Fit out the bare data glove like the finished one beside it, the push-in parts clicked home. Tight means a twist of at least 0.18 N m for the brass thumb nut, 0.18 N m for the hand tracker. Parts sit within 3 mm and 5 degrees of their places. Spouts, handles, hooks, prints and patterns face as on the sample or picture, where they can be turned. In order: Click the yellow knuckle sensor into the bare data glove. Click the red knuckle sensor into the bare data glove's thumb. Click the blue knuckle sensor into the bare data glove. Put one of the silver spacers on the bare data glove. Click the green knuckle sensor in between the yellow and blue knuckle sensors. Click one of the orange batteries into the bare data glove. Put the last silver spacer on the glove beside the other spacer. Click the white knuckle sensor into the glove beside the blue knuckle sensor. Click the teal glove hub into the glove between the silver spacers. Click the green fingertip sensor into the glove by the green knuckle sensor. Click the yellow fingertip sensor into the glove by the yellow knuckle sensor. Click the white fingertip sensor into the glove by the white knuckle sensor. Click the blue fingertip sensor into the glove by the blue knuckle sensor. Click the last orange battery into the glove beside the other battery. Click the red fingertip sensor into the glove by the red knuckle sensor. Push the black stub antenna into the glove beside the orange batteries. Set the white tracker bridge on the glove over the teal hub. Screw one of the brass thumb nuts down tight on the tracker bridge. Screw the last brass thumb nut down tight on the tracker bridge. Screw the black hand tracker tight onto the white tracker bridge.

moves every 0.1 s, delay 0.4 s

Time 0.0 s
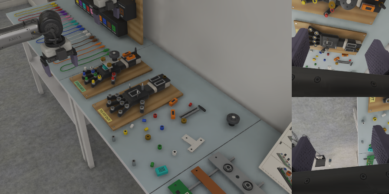C542 R421657467500600500581499559094e342620449 L454658567500600500581500559094e466624646

hold
B502500498
B509500494
B518500488
B527499482
B536500476
B545501471
B552501466
B559502462
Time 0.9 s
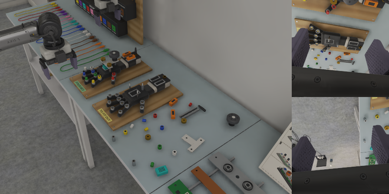C542 R421657460501600500583499556094e342620444 L457658558500600500582500557094e472624638

B564505458
B568508455
B571510453
B573512452
B573514452
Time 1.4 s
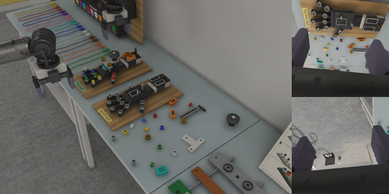C542 R423657429500600500589500546094e342620423 L471658522500600500589500546094e496624599

B572517452
B569519454
B565520456
B559521458
B553521461
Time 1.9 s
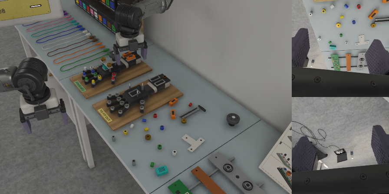C542 R425657389501600500595499530094e344620397 L488658473500600500595500530094e525624545

B547520466
B540518472
B532515477
B524512482
B515508488
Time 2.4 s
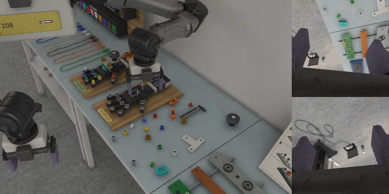C542 R425657361501600500599499517094e346620381 L499658436500600500598500517094e543624506

B507504494
hold
hold
hold
hold
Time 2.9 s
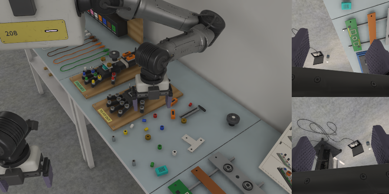C542 R425657347501600500599499510094e347620372 L503658417500600500599500511094e553624481

L497511500500492500500e501498499
L494525500500482500500e497507500
L490541500500470500500
L487552500500462500500
L484560500500457500500
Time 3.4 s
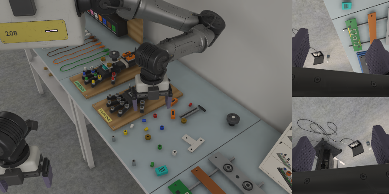C542 R425657348500600500599500510094e347620372 L503659417500600500599500514094e554623480

L485562500500455500500
L485560500500455500500
L486557500500458499500
L488545500499467499500
L492532500499476500500
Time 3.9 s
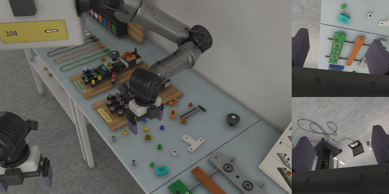C542 R425657348500600500599500510094e347620372 L496685417500600500570500572094e541645485

L498515500500487500500
L500505500
hold
hold
L496505510499509500460
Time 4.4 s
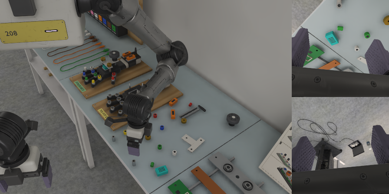C542 R425657348500600500599500510094e347620372 L491706417500600500524500597094e525660492

L492511521499519500460
L487518537500532500460
L483523546500541500460
L480527553500546500460
L479528555500547500461
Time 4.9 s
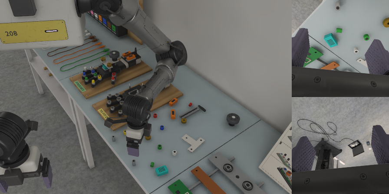C542 R425657348500600500599500510094e347620372 L490707419500600500531500595092e525659492

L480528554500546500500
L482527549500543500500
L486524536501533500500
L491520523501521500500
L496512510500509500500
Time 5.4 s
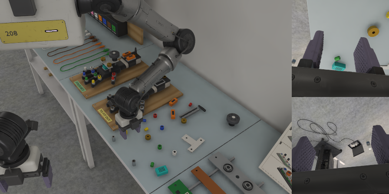C542 R425657348500600500599499510094e347620372 L480721447500600499591500542043e534647503

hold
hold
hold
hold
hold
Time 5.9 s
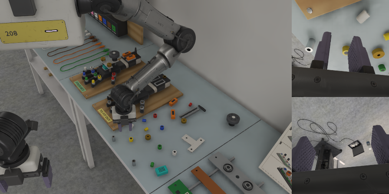C542 R425657348500600500599500510094e347620372 L476729458500600500600500509031e533647504

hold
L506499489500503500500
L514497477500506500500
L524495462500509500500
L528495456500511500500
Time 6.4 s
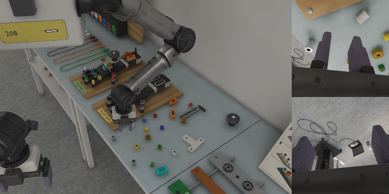C542 R425657348500600500599500510094e347620372 L476729458500600500600500509031e533647504

L524500462500509500500
L517505473500506500500
L508505487500503501500
L503502495500502500500
hold
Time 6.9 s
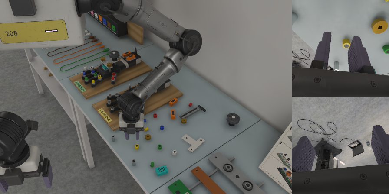C542 R425657348501600500599500510094e347620372 L487728441500600500600500495031e539645493

L500500501500500500500
hold
hold
L500507500
L500514500
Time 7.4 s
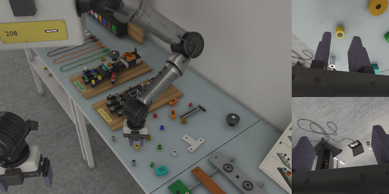C542 R425657348500600500599500510094e347620372 L489729437500600500600500491031e539646490

L499518500
L499516500
L500510500
hold
hold
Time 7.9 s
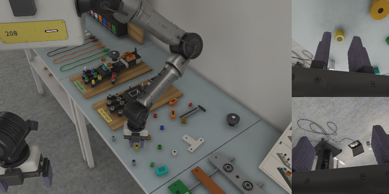C542 R425657348500600500599500510094e347620372 L489733438500600500600500492031e538647490

L500500500500500500469
hold
hold
hold
hold
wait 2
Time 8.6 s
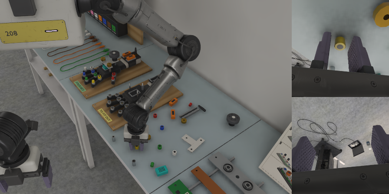C542 R425657348500600500599500510094e347620372 L489736438500600500600500491031e536649490

hold
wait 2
L499490504500502500500
L497482511500504500500
L494480528500511500500e514480507
L490484546500518500500
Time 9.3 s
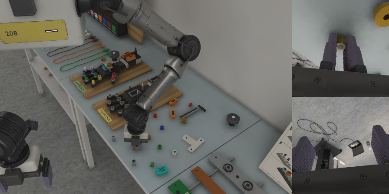C542 R425657348500600500599500510094e347620372 L489736438500600500600500491015e536649490

L487487558500523500500
L485489562500524500500
L486489561500525500500
L486489561500524500500
L487491559501523500500
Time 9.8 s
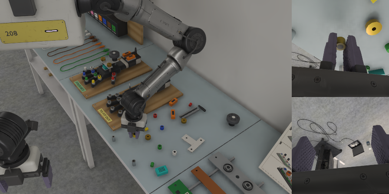C542 R425657348501600500599499510094e347620372 L485728454500600499595500469015e542640495

L487493555501522500500
L490499542500517500500
L493505528500511500500
L496506514500506500500
hold
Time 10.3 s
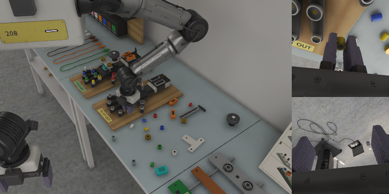C542 R425657348501600500599499510094e347620372 L479723485500600500574500433015e544632504

hold
hold
L500502499
L499505499
L499506499
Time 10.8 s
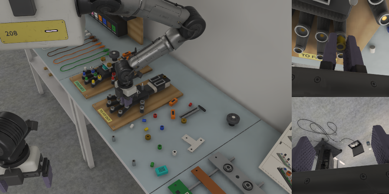C542 R425657348500600500599500510094e347620372 L477725492500600500566500425015e543632507

L500506500
L501508500
L500510500
L500511500
L500513500
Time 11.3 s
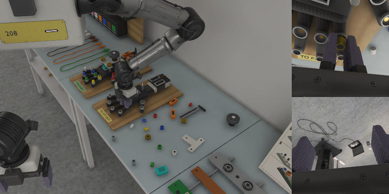C542 R425657348500600500599500510094e347620372 L476726492500600500566500425015e542633508

hold
hold
L500507500
L500502500
hold
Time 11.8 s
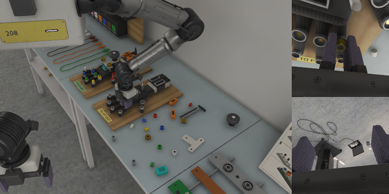C542 R425657348501600500599499510094e347620372 L476728492499600500566500425015e541634508

L500501500
hold
hold
L500500500
L500499500
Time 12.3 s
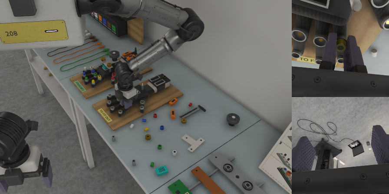C542 R425657348500600500599500510094e347620372 L476728492500600500566500425015e541634508

hold
hold
hold
L500498500500500500510
L500498500500500500508
hold
L501499500
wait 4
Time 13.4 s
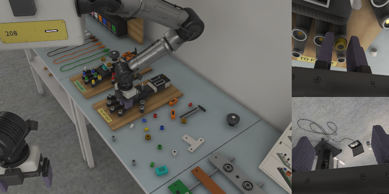C542 R425657348500600500599500510094e347620372 L476727492500600500566500425025e541634508

hold
L501492499
L506484498
L523485494500502500500
L540492490500504500507
L552497486500505500500
L554500486500506500500
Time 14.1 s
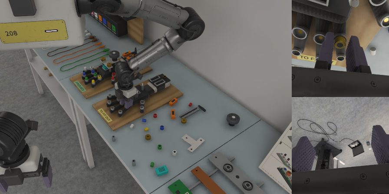C542 R425657348500600500599500510094e347620372 L477724492500600500566500425023e543631507

L551506487500505500500
L545511488500504500500
L531515491500503499500
L516516495
L504512499500501500500
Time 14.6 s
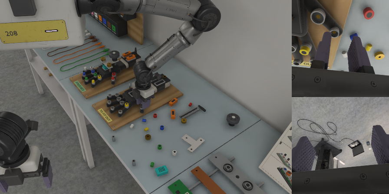C542 R425657348501600500599499510094e347620372 L498722486500600500560500420030e553618497

hold
hold
hold
hold
L500500500
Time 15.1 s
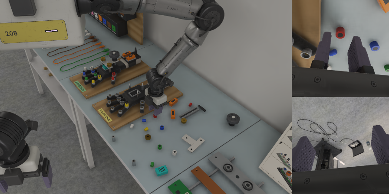C542 R425657348500600500599500510094e347620372 L510729483500600500557500418030e555615493

L500504500
L500511500
L499516500
L499517500
L499513500
hold
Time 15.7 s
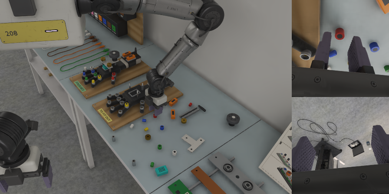C542 R425657348501600500599499510094e347620372 L510731483500600500557500418030e554617494

hold
hold
L500500500500500500469
L500500500
hold
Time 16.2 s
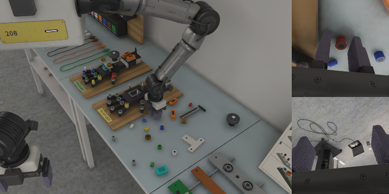C542 R425657348500600500599500510094e347620372 L509736483500600500557500418030e552621496

hold
hold
hold
hold
hold
L499491500
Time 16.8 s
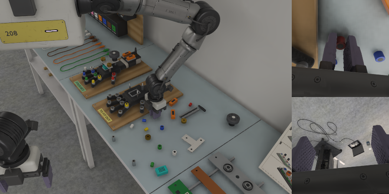C542 R425657348500600500599500510094e347620372 L509736483500600500557500418015e552621496

L497481503
L490473512
L480472522
L471477529
L469485531
L475496525
L483503517
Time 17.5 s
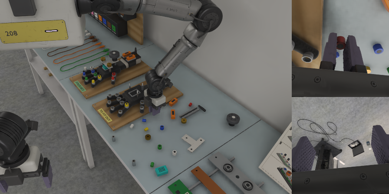C542 R425657348501600500599499510094e347620372 L507728486500600500557500418015e554615495

L492504508
hold
hold
hold
L500503500
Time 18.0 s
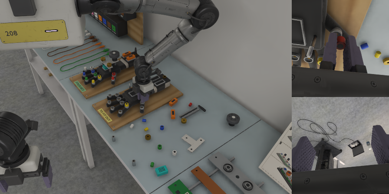C542 R425657348500600500599500510094e347620372 L495724498500600500557500418015e551618502

L500505500
L500507500
L500507500e499505497
L500508500e499506498
L500509500
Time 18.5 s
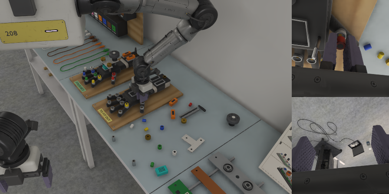C542 R425657348500600500599500510094e347620372 L495725498500600500557500418015e551619502

L500511500
L500513500
L501513500
L500511500
L500505500
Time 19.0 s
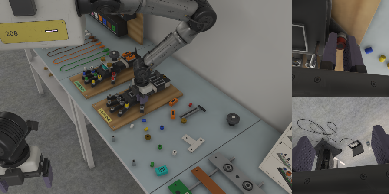C542 R425657348501600500599499510094e347620372 L495727498500600500557500418015e550621502

L500501500
L500500500
hold
hold
L500499500
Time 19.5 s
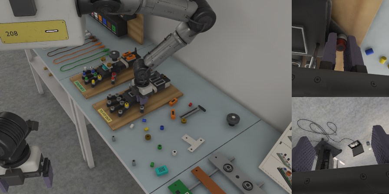C542 R425657348500600500599500510094e347620372 L495728498500600500557500418015e550621502

hold
hold
hold
hold
L500499500500500500510
L500499500500500500508
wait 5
